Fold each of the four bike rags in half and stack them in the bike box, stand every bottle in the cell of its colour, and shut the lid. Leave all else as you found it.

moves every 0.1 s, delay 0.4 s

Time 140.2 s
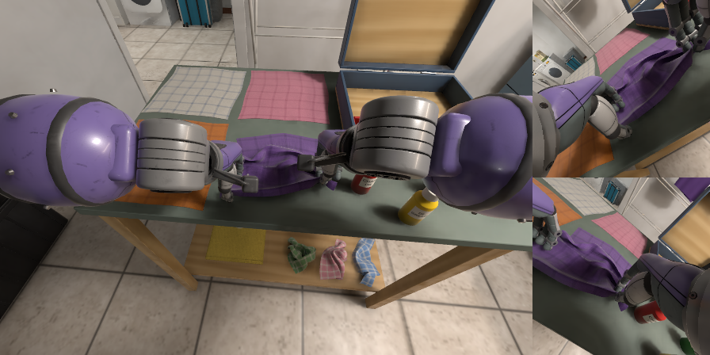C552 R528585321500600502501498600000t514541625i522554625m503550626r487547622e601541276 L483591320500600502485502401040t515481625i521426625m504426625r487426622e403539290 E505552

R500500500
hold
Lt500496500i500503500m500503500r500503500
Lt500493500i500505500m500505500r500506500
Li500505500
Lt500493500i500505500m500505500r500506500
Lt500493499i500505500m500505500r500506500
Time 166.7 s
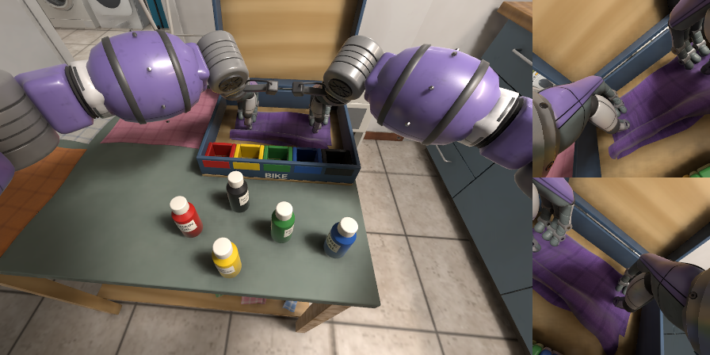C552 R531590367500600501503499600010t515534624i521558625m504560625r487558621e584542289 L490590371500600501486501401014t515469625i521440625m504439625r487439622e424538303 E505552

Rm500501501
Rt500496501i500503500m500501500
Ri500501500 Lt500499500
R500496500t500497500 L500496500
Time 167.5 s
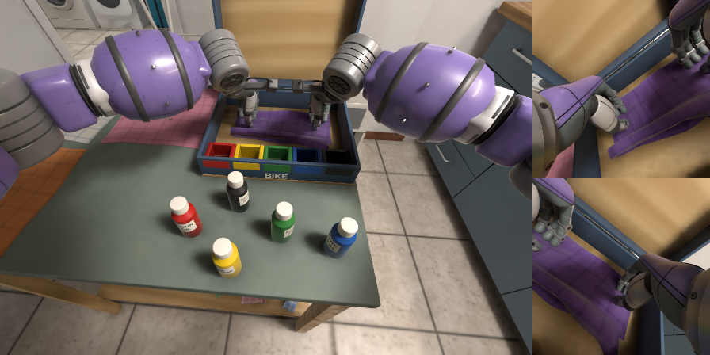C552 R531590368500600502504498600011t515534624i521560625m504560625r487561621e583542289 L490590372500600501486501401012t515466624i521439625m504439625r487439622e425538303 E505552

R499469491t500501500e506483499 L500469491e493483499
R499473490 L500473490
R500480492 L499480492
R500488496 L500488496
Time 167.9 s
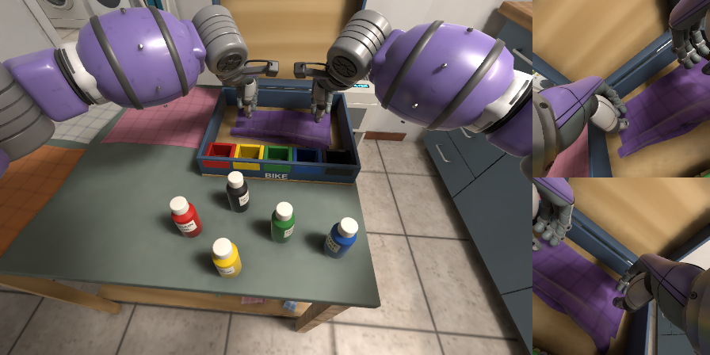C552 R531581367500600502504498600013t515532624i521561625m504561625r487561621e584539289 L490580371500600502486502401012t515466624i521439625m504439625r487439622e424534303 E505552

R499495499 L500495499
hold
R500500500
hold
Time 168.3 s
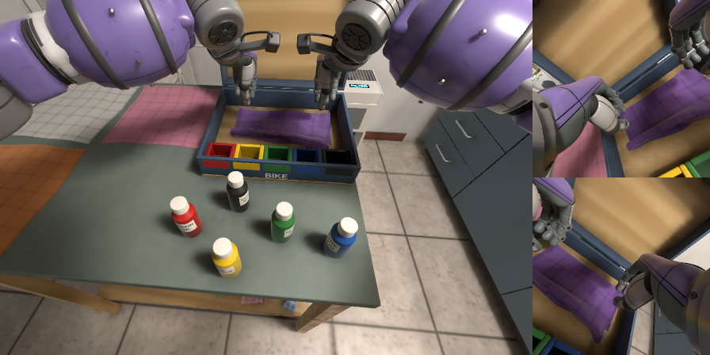C552 R531570364500600502504498600013t515533624i521561625m504561625r487561621e587533289 L490570367500600502486502401012t515467624i521439625m504439625r487439622e422529303 E505552

R500501498t500494500i500506500m500506500r500506500 L499501499t500506500i500494500m500494500r500494500
R500503496500499500500t500489500i500511500m500511500r500510500 L498503498t500512500i500488500m500488500r500488500
R500506494t500488500i500512500m500512500r500510500 L497507496500499500500t500512500i500488500m500488500r500488500
R500509492500499500500r500508500 L496509494500498500500
R500511490500498500500r500505500 L494511493500498500500
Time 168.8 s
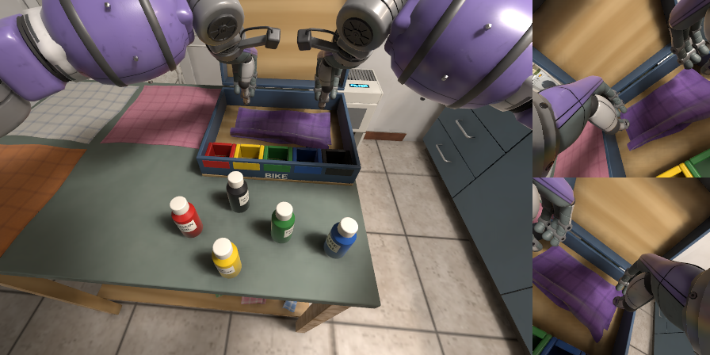C552 R531569364500600502503498600013t515533624i521561625m504561625r487561621e587533289 L490569367500600502486502401013t515467624i521439625m504439625r487439622e421528303 E505552

R501512488500498500500 L493513492500498500500
R501512488500498500500 L494513492500498500500
R500513489500498500500 L494513493500498500500
R500514492 L496514495
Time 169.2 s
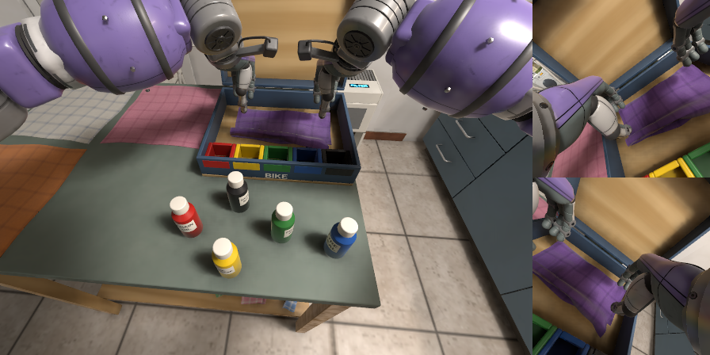C552 R531572361500600502502498600037t515521624i521573625m504573625r487572621e588534288 L488572365500600502488502401037t515479624i521427625m504427625r487426622e420529302 E505552

R500516495500499500500 L498515497500499500500
R500517498 L499516499e499504499
R500517499 L500516500
R500516499e500504499 L500515500
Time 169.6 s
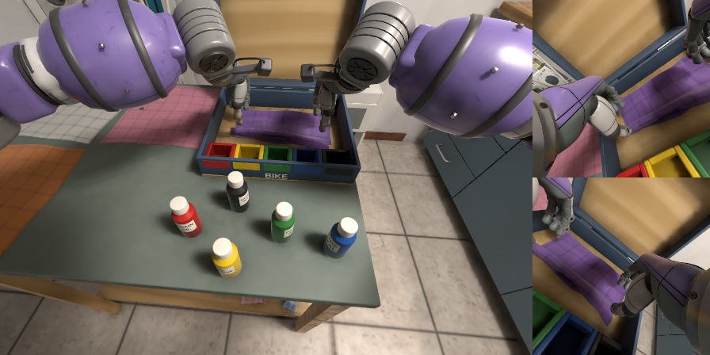C552 R531578356500600502499498600038t515520624i521573625m504574625r487574621e591537285 L486578362500600502491502400038t515480624i521426625m504426625r487426622e417532300 E505552

R501514500 L500514500
R501511501 L500512500
R500509500 L500509500
R499505500 L500505500
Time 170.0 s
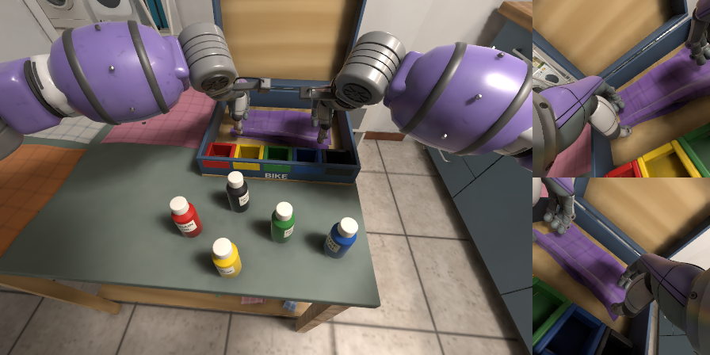C552 R531585355500600502498498600038t515520624i521573625m504574625r487574621e592541284 L485585361500600502491502400038t515480624i521426625m504426625r487426622e416535300 E505552

R499502500
hold
R500500500
hold
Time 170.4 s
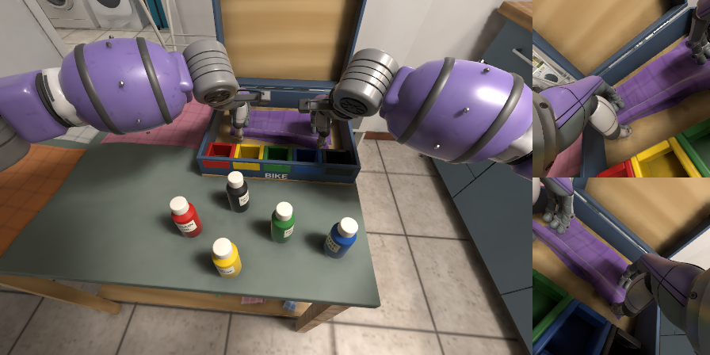C552 R531589355500600502498498600038t515520624i521573625m504574625r487574621e592542283 L485589362500600502491502400038t515480624i521426625m504426625r487426622e416537299 E505552

Rt500506500i500495500m500495500r500495500 Lt500495500i500505500m500504500r500506500
hold
Ri500495500m500495500 Lt500495500i500505500m500504500r500506500
Rt500504500i500495500m500495500r500495500 Lt500496500i500505500m500505500r500506500
Rt500504500i500495500m500495500 Lt500497500i500505500r500506500
Rt500504500i500495500m500495500r500495500 Lt500497500i500505500m500505500r500506500
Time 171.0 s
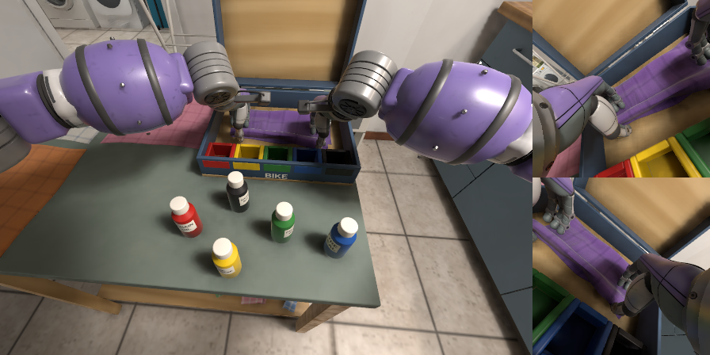C552 R531590355500600502498498600034t515523624i521571625m504571625r487572621e592543283 L485590362500600502491502400034t515478624i521429625m504428625r487429622e416538299 E505552

Rt500504500i500495500m500495500r500495500 Lt500497500i500505500m500505500r500506500
Rt500504500i500495500m500495500 Lt500496500i500505500m500505500r500506500
Rt500504500i500495500m500495500r500495500 Lt500496500i500506500m500505500r500506500
Rt500504500i500495500m500495500r500495500 Lt500496500i500506500m500505500r500506500
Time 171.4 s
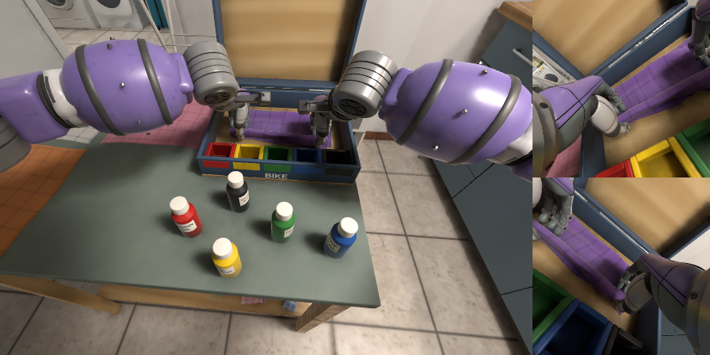C552 R531590355500600502498498600022t515528624i521565625m504565625r487566621e592543283 L485590362500600502491502400024t515473624i521435625m504433625r487436622e416538299 E505552

Rt500504500i500494500m500495500r500495500 Lt500496500i500506500m500505500r500506500
Rt500505500i500494500m500495500r500495500 Lt500496500i500506500m500505500r500506500
Rt500505500i500494500m500494500r500495500 Lt500496500i500506499m500505500r501506499
Rt500506500i500494499m500494500r500495500 Lt500496500i500507499m500505500r501505499
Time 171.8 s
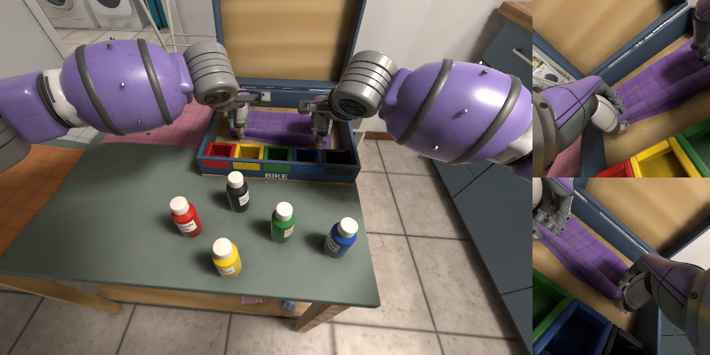C552 R531590355500600502498498600012t515533624i521559626m504560625r487561621e592543283 L485590362500600502491502400013t515469624i521441626m504439625r487443622e416538299 E505552

Rt500506499i500493498m500494499r500495500 Lt500495500i500506499m500505500
Rt500508499m500493499r500495500 Lt500494500m500506500
Rt500509497m500497498r500495500 Lt500498499m500506499
Rt501516495i499491497m501495497 Lt500493498m500503498
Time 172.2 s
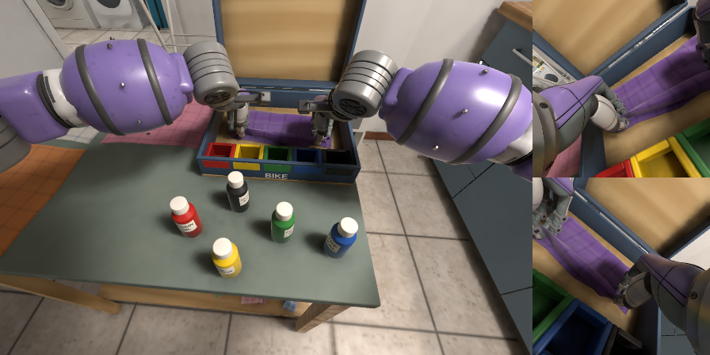C552 R531589355500600502498498600003t515536625i521553626m504554626r487554622e592543283 L485589362500600502491502400003t515465624i521448626m504445626r487451622e416538299 E505552

Rt502522492i498487495m501493496 Lt500485496i499509497m500504497
Rt502523492 Lt501479493i498512495m501505497
Lt501478492i498513495m501506497
Ri499487495
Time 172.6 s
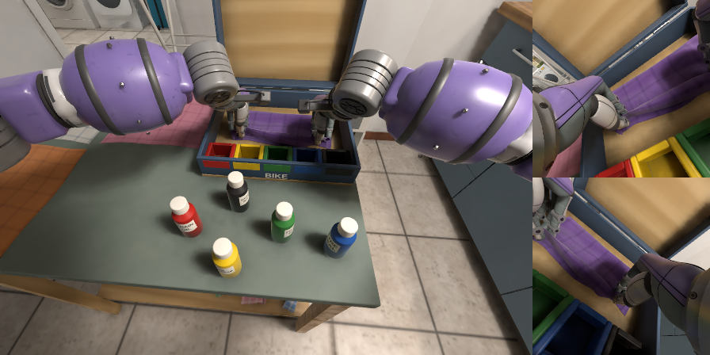C552 R531589355500600502498498600001t515536626i522552626m503552626r487548622e592543284 L485589362500600502491502400002t515466625i522449626m504449627r488453621e416538299 E505552

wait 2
R501499501 L499498501
R501495502 L500494501
R501491503 L500490502
R500488503 L501488502
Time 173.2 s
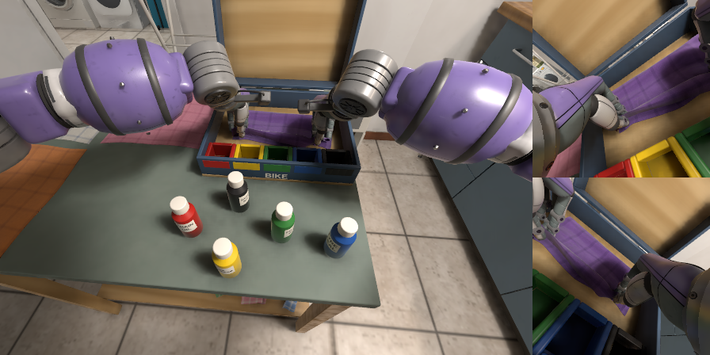C552 R531589355500600502498498600000t515537626i520551626m504551626r487547622e592543284 L485589362500600502491502400000t515464625i521449626m505449626r488453621e416538299 E505552

R500487503 L500487503
R500488503 L500488502
R500490503 L500490502
R500492502 L501492501
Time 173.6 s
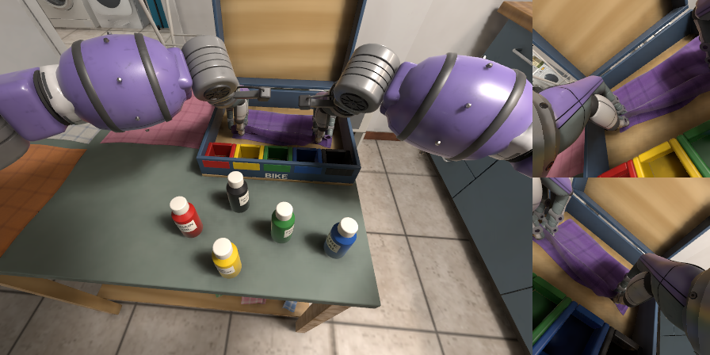C552 R531587356500600502498498600000t515537626i520551626m504551626r487547622e592542284 L485587362500600502491502400000t515464625i521449626m505450625r488453621e416537299 E505552

hold
hold
hold
hold
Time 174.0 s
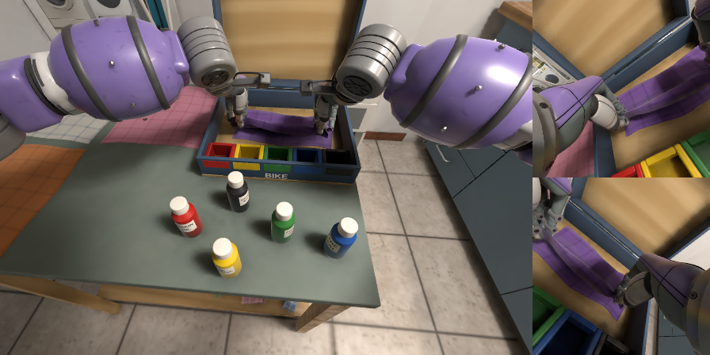C552 R531582357500600502498498600000t515537626i520551626m504551626r487547622e591539285 L485582363500600502491502400000t515464625i521449626m505450625r488453621e417535300 E505552

R501496504 L500496504
R501491507 L500490507501500500500
R501485511502501500500 L501485510502500500500
R501481514503501500500 L502481513502500500500e506489504
R502479516503501500500e495488506 L502479515503500500500e506487503
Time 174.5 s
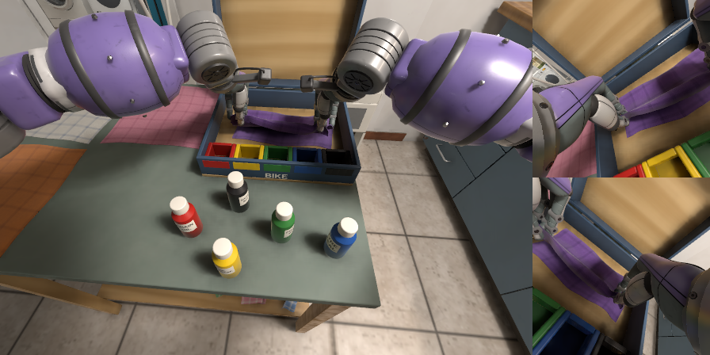C552 R531581357500600502498498600000t515537626i520551626m504551626r487547622e591539285 L485581363500600502491502400000t515464625i521449626m505450625r488453621e417534300 E505552

R502477518503501500500e494486506 L501476516503500499500
R502477517503501500500 L501476515503500499500
R501477516503501500500 L501476514503500500500
R502475515503501500500 L501475513503500500500
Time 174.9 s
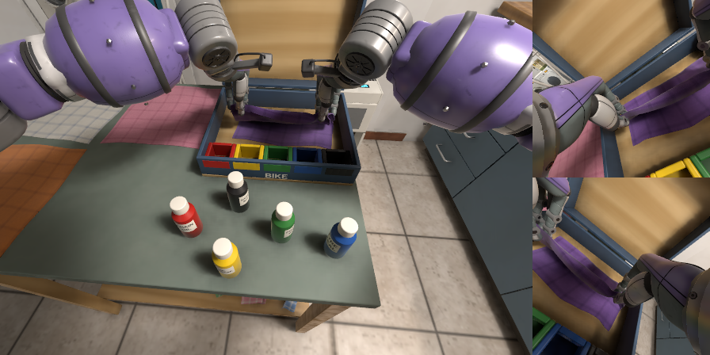C552 R531575361500600504499496600000t515537626i520551626m504551626r487547622e590537286 L486575367500600504491504400000t515464625i521449626m505450625r488453621e419531301 E505552

R501475512503501500500 L501475510503500500500
R501473510503501500500 L501472508503500500500
R501473507503500500500 L501473506503500500500
R500471505503500500500 L501471505503500499500e504485501
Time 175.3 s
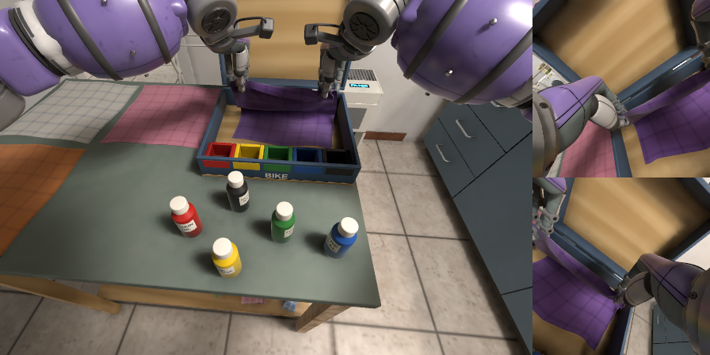C552 R532565369500600508501492600000t515537626i520551626m504551626r487547622e587531289 L486565374501600508491508401000t515464625i521449626m505450625r488453621e421526303 E505552

R500472503503500500500 L500472503503500500500e501485499
R500471503503500500500 L500471502503500500500e501486499
R501471502502500500500e496484502 L500472502502500500500
R501470502502500500500e496483501 L500472502502500500500
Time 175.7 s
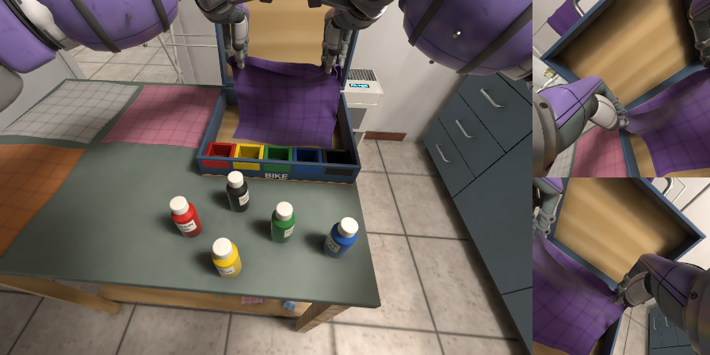C552 R533554374500599513502487599000t515537626i520551626m504551626r487547622e584526291 L487553378501599512491513401000t515464625i521449626m505450625r488453621e424522303 E505552

R500470502503500500500e498484499 L500471502503500500500
R500475502503500500500 L500475502503500500500
R500477502 L500478502
R500483501501500500500 L501483501501500499500
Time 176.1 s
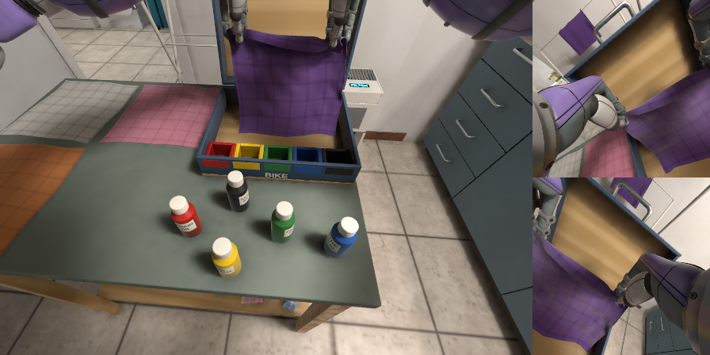C552 R533541375500599516502484599000t515537626i520551626m504551626r487547622e583520291 L487541379501599516491516402000t515464625i521449626m505450625r488453621e425516303 E505552

R500489501501500500500 L501489501501500500500
R500494501 L500494501
hold
hold
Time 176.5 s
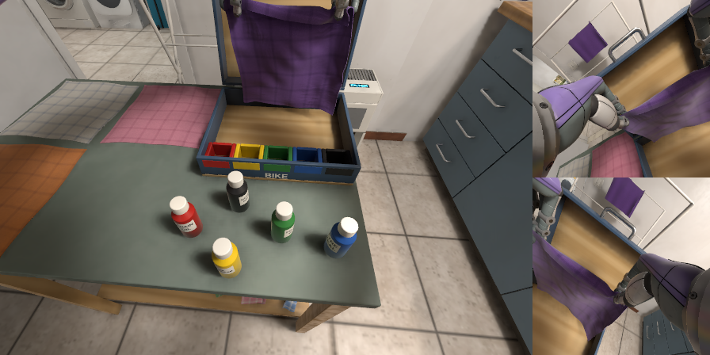C552 R533530376500598520501480598000t515537626i520551626m504551626r487547622e581515291 L487530380501598520491520402000t515464625i521449626m505450625r488453621e426511303 E505552

hold
hold
hold
hold
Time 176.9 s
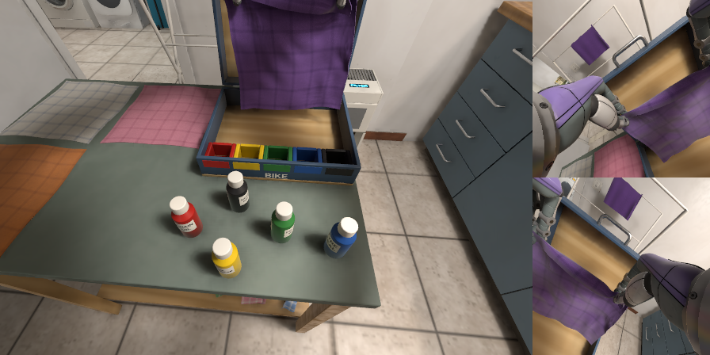C552 R533527376500598521502479598000t515537626i520551626m504551626r487547622e581513291 L487527380501598520491520403000t515464625i521449626m505450625r488453621e427509303 E505552

hold
hold
hold
hold
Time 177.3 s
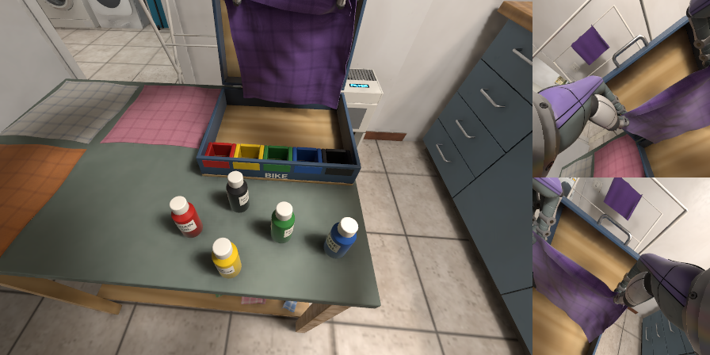C552 R533527376500598521501479598000t515537626i520551626m504551626r487547622e581513291 L487527380501598520491521403000t515464625i521449626m505450625r488453621e427509303 E505552

hold
hold
hold
hold
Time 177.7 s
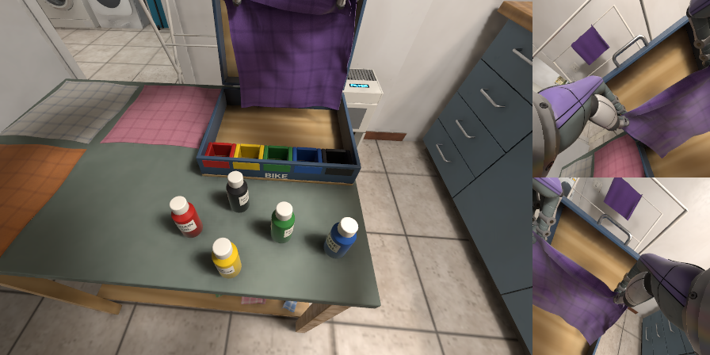C552 R533527376500598521501479598000t515537626i520551626m504551626r487547622e581513291 L487527380501598520491521403000t515464625i521449626m505450625r488453621e427509303 E505552

hold
hold
hold
hold
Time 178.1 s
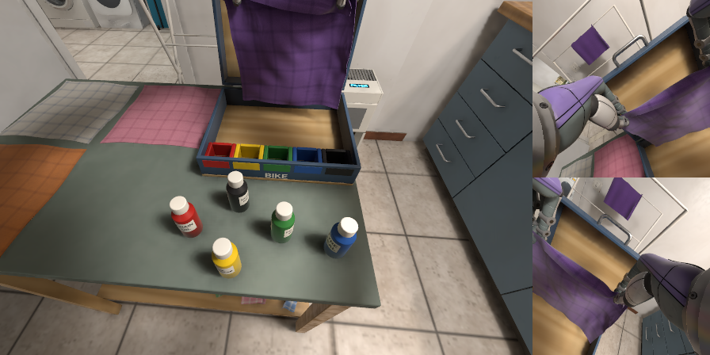C552 R533527376500598521501479598000t515537626i520551626m504551626r487547622e581513291 L487527380501598520491521403000t515464625i521449626m505450625r488453621e427509303 E505552

hold
hold
hold
hold
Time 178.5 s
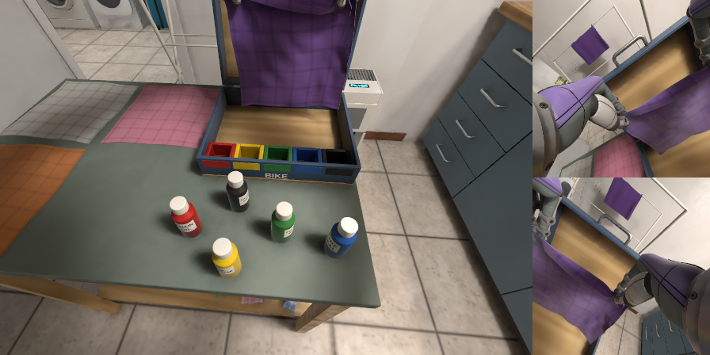C552 R533527376500598521502479598000t515537626i520551626m504551626r487547622e581513291 L487527380501598520491521403000t515464625i521449626m505450625r488453621e427509303 E505552

hold
hold
hold
hold
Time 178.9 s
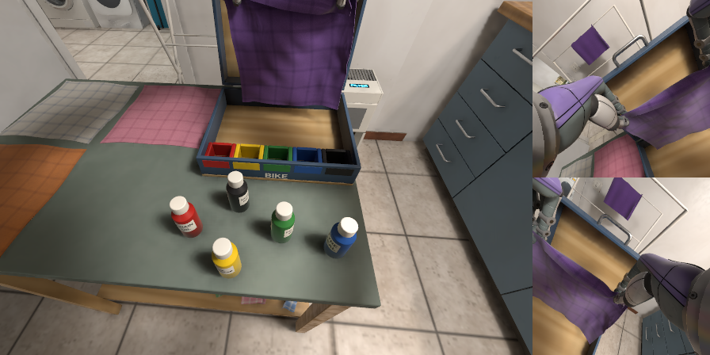C552 R533527376500598521502479598000t515537626i520551626m504551626r487547622e581513291 L487527380501598520491521403000t515464625i521449626m505450625r488453621e427509303 E505552

hold
hold
hold
hold
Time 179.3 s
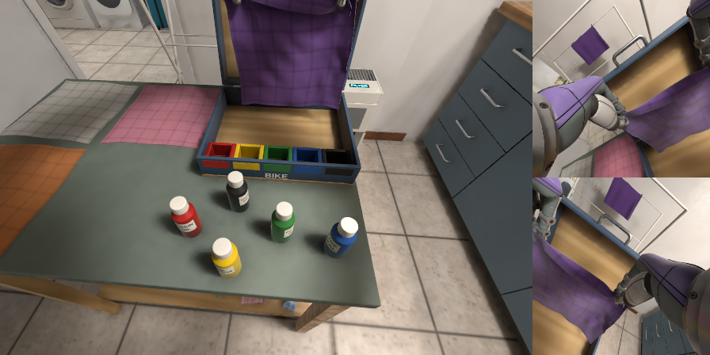C552 R533527376500598521501479598000t515537626i520551626m504551626r487547622e581513291 L487527380501598520491521403000t515464625i521449626m505450625r488453621e427509303 E505552

hold
hold
hold
hold
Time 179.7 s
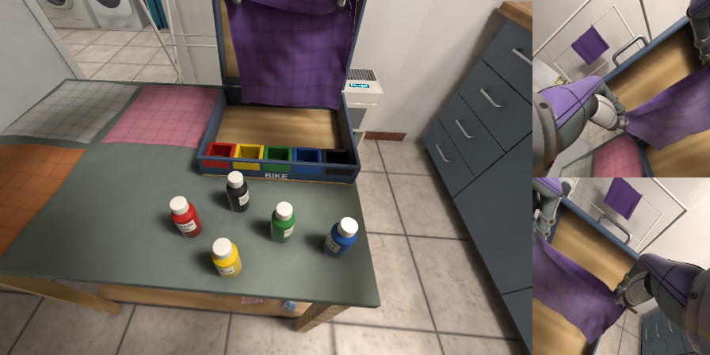C552 R533527376500598521501479598000t515537626i520551626m504551626r487547622e581513291 L487527380501598520491521403000t515464625i521449626m505450625r488453621e427509303 E505552

hold
hold
hold
hold
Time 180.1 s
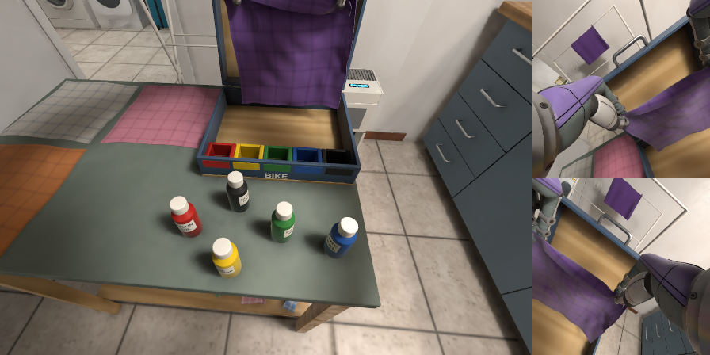C552 R533527376500598521501479598000t515537626i520551626m504551626r487547622e581513291 L487527380501598520491521403000t515464625i521449626m505450625r488453621e427509303 E505552

R500504501 L499503501
R499508502 L497507502
R497513503 L496512503499500500500
R496516504499500500500 L495514502
R496518504 L496516499498500500500
R497519503499500500500 L497517495
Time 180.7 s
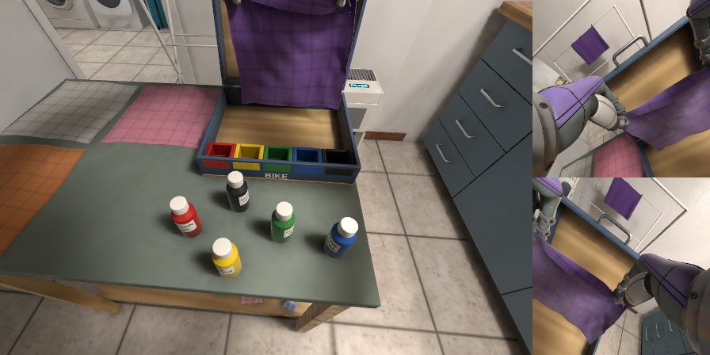C552 R533527377500598521501479598000t515537626i520551626m504551626r487547622e581514291 L487527380501598521491521403000t515464625i521449626m505450625r488453621e427510303 E505552

R498519498499500500500 L498516491498500500500
R498518493498500500500 L498515489
R499517489498500500500 L499514487498500500500
R499517486498500500500 L499514487
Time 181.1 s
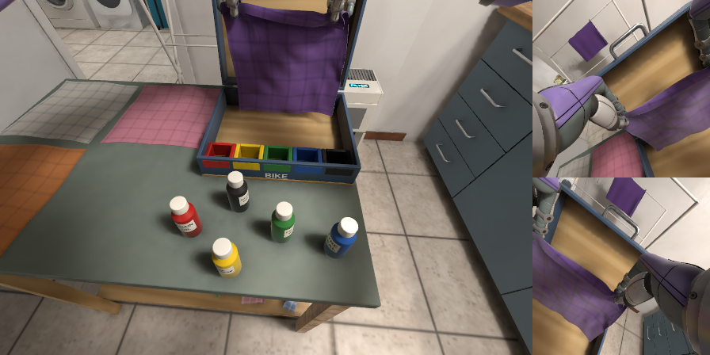C552 R532534378500598520501480598000t515537626i520551626m504551626r487547622e580517292 L485533381501598519491519402000t515464625i521449626m505450625r488453621e425513303 E505552

R499515485e509504496 L499514487498500500500
R499515485498500500500 L499514486
R499514486 L499514486498500500500
R499515486498500500500 L499514487
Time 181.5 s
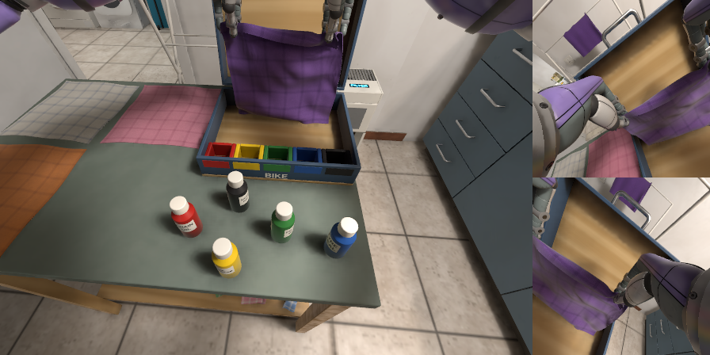C552 R531542375500598517501483598000t515537626i520551626m504551626r487547622e582521292 L484540376501599517491517402000t515464625i521449626m505450625r488453621e422516302 E505552

R499515485498500500500 L499513487499500500500e493502497
R499515485498500500500 L499514486498500500500
R499515486498500500500 L498513487
R499515486 L499513487498500500500
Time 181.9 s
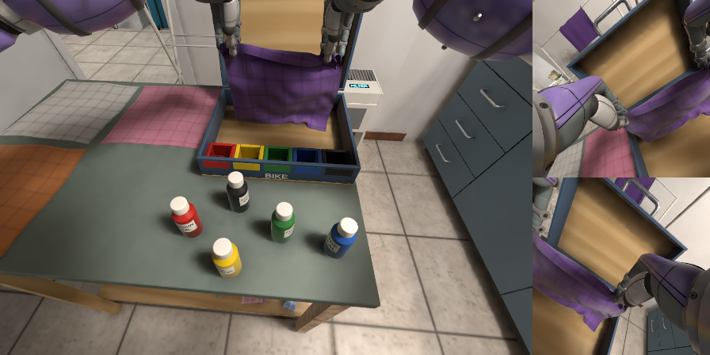C552 R530549369500599516501484599000t515537626i520551626m504551626r487547622e586524290 L484546370501599514491514401000t515464625i521449626m505450625r488453621e418519301 E505552

R498515485498500500500 L499514487
R499514485498500500500e507503495 L499513487
R499515485498500500500 L498514486498500500500
R498514486498500500500 L499514486
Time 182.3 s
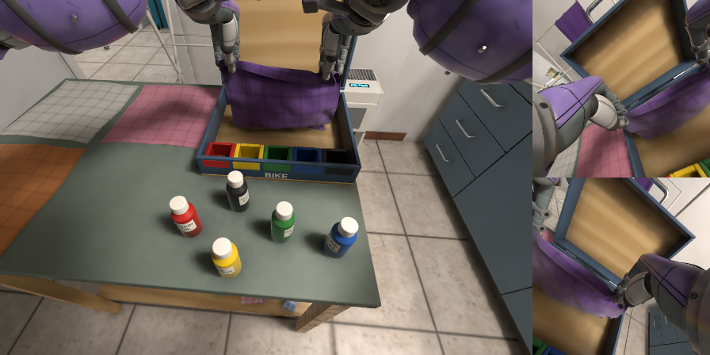C552 R530554363500599513502487599000t515537626i520551626m504551626r487547622e589527288 L483551364501599513491513401000t515464625i521449626m505450625r488453621e414521299 E505552

R499514488 L499512488
R499512489499500500500 L499510490499500500500
R499509491499500500500 L499508492
R499506494 L499506495499500501500
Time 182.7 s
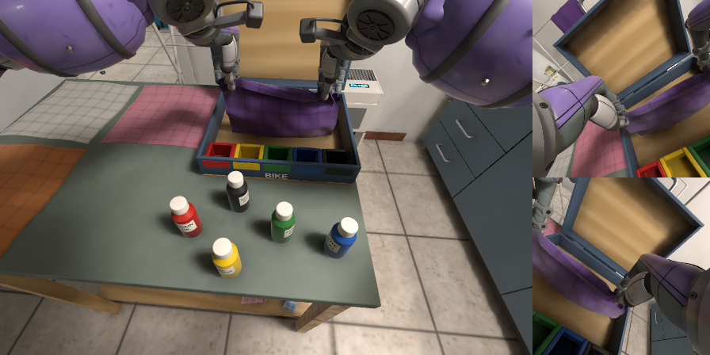C552 R529561356500599511502489599000t515537626i520551626m504551626r487547622e592530286 L483558358501599511491511401000t515464625i521449626m505450625r488453621e412524298 E505552

R500503497499500500500 L500503497
hold
L500500500
hold
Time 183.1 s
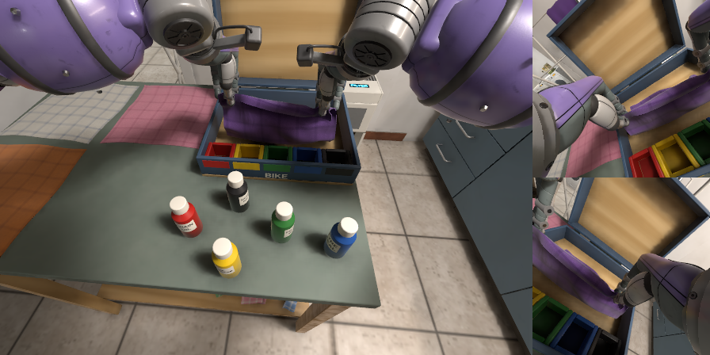C552 R528566351500600509502491600000t515537626i520551626m504551626r487547622e593533285 L483562354501600509492509401000t515464625i521449626m505450625r488453621e410526297 E505552

R500499501
R500496502500499500500 L500497502
R500492503501498500500 L500494504500501499500
R500487505501497500500 L501491505501501499500
R501483506501496500500 L501489506501501500500
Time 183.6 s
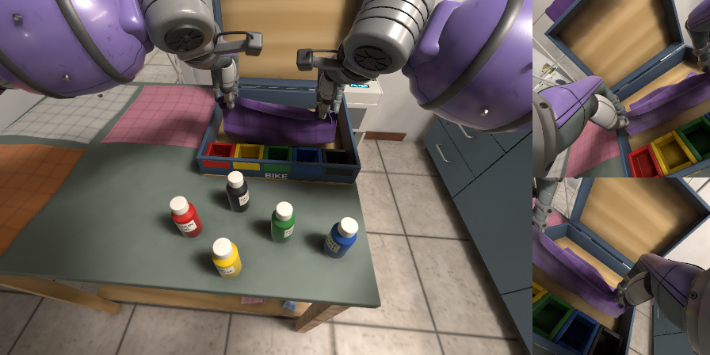C552 R528567350500600508502492600000t515537626i520551626m504551626r487547622e593533284 L482563353500600509491509401000t515464625i521449626m505450625r488453621e410526297 E505552

R501481507501496500500 L501487508501501500500
R501480508501495500500 L501486509502501500500
R500479509502495500500 L502487510502501500500e504490502
R500479510502495500500 L501487510501502500500e504491502
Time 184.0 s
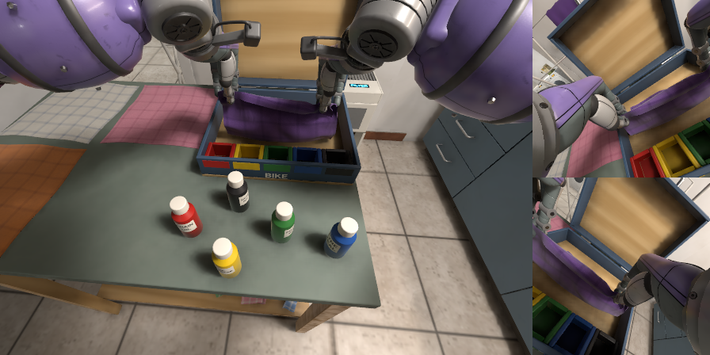C552 R528563352500600509498491600000t515537626i520551626m504551626r487547622e593532285 L483560355501600509491509401000t515464625i521449626m505450625r488453621e410525297 E505552

R501481511501495500500 L501487510501502500500
R501481511501494500500e499489501 L501488511
R501481512501494501500 L501487511502501499500
R502482512502494501500 L502488511
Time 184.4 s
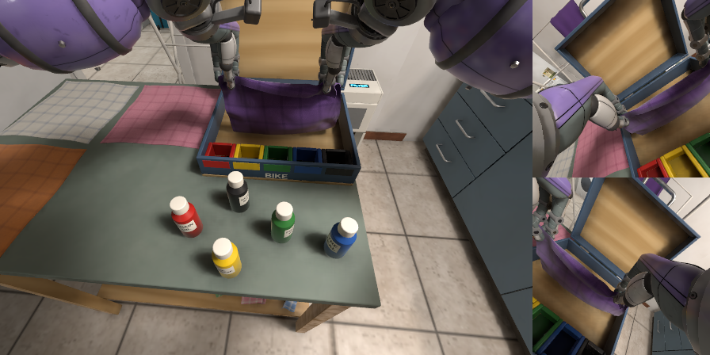C552 R529554356499599511491488599000t515537626i520551626m504551626r487547622e593528285 L483555359501599511489511401000t515464625i521449626m505450625r488453621e411522298 E505552

R501482513502494500500i499486495 L501488512502501500500
R501483514502494500500 L501489512502501500500
R501485513501494500500 L501490511
R501488511501495501500 L501492510501501500500
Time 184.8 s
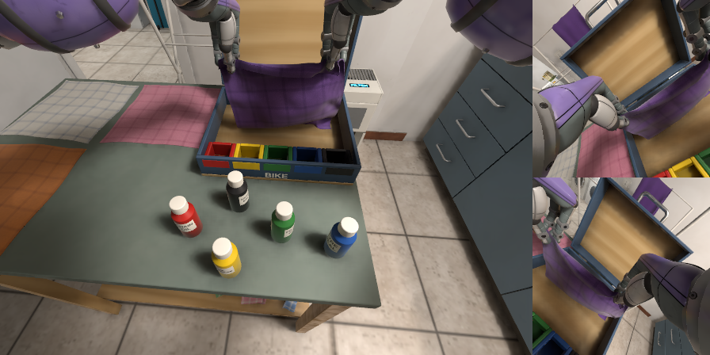C552 R529546361497599513483487598000t515537626i520551626m504551626r487547622e592523286 L484549364502599513487513402000t515464625i521449626m505450625r488453621e413520299 E505552

R501490509501496501500 L501494508
R501493506501497500500 L501496505
R500496503 L501498502
hold
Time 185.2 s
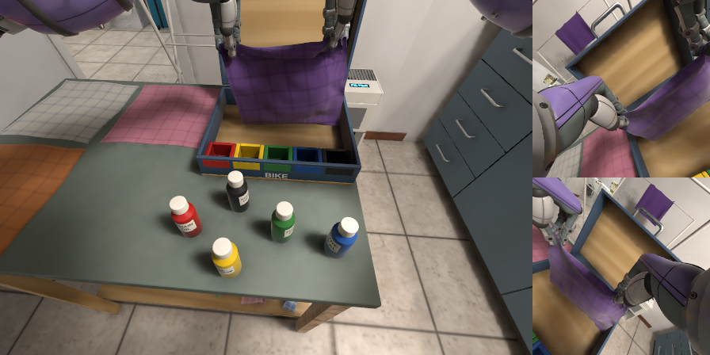C552 R530539366496599514474485595000t515537626i520552626m504551626r487547622e590521287 L484544369502599515486515402000t515464625i521449626m505450625r488453621e416518300 E505552

hold
hold
hold
hold
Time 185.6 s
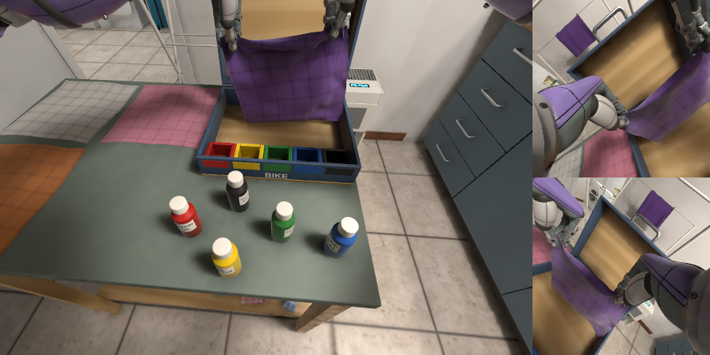C552 R530536369495599515471484594000t515537626i520552626m504551626r487547622e588520288 L485543371502599515485515402000t515464625i521449626m505450625r488453621e417518300 E505552

R500500501 L499498501500501500500
R500500503500501500500 L499496503
R500500506501503500500 L499493505501501500500
R500500507501503500500 L500491506
R500500508501503500500 L500490506
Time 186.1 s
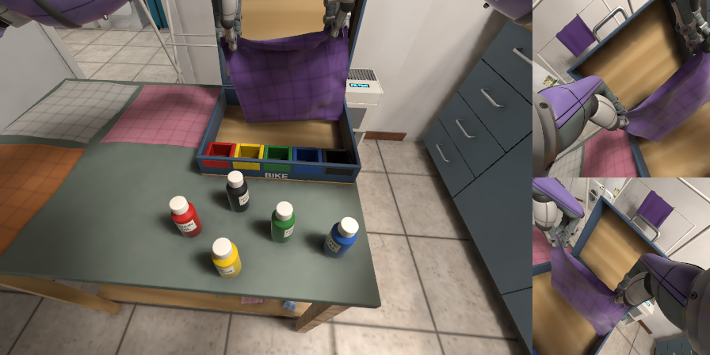C552 R530536369495599515471484594000t515537626i520552626m504551626r487547622e588520288 L485543370502599515485516402000t515464625i521449626m505450625r488453621e417518300 E505552

R499500509501504500500 L499490507501501499500
R499500509501504501500 L499490507e503493501
R500500509502504501500 L499489507501501500500
R501500509 L499488507
